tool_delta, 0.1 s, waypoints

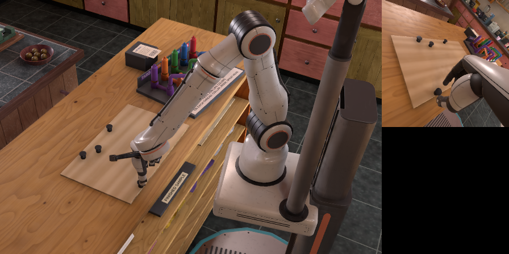R -116 1168 1090, 1 100 -3, -21 3 98, 20, tips 21 38 177, 22 96 178, 9 62 105, -14 57 94, -30 55 84. Base. Camera 1234, 3 65 76, 100 -5 0

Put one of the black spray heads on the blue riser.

R502503534500500500499t500500500i500500499m500500500r500500500l501501499 B500500500
